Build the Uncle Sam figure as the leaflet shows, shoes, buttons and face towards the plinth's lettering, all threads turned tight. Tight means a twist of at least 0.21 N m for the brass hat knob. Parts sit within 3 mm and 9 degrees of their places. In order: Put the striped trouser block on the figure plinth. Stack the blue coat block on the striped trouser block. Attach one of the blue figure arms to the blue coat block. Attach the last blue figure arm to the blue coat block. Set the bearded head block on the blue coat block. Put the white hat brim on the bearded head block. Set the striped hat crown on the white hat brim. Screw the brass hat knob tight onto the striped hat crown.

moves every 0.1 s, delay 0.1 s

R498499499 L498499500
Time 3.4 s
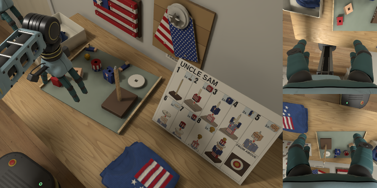C552 R439647373500600500415500553112t519434631i519566631m481566631r481434631e410592302 L378641441500600500585500447112t519566631i519434631m481434631r481566631e303599448

B501498500
B503491500
L499500499 B507482500
R502501499 B510473500
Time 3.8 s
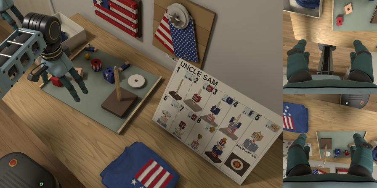C552 R440647373500600500415500553112t519434631i519566631m481566631r481434631e412592302 L379640440500600500585500447112t519566631i519434631m481434631r481566631e305599448

B514465500
B516458501
B518452501
B520447501
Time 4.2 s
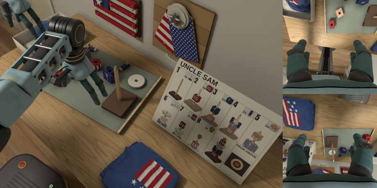C552 R458647370500600500415500553112t519434631i519566631m481566631r481434631e427592299 L397641437500600500585500447112t519566631i519434631m481434631r481566631e319600445

B522443500
B522441500
B522441501
B522442501
